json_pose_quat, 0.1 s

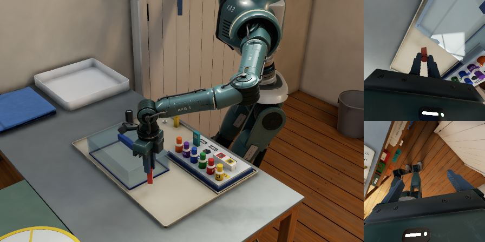R 306 -294 350, 0 0 -100, 0 -100 0, 110. L 422 564 100, 0 0 -100, -50 -87 0, 16. Base. Camera 353 1710 985, -2 -85 -53, -100 3 0
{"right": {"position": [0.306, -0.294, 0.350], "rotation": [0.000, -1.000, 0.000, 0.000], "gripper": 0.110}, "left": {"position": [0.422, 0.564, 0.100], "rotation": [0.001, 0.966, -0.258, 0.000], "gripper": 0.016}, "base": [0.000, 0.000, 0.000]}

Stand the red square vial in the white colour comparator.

{"left": {"position": [0.388, 0.546, 0.137], "rotation": [0.001, 0.981, -0.194, 0.000], "gripper": 0.000}}
